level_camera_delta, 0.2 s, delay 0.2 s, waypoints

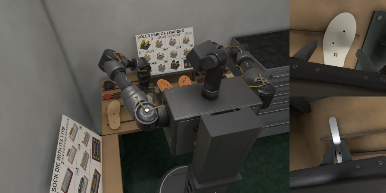R 370 1035 1333, -15 92 36, 97 6 25, 17. L -65 997 1006, 0 100 0, 100 0 3, 103. Base. Camera 1057, -5 70 72, 100 7 0

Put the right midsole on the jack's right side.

R500500500500500500483 L500505499 B500500500
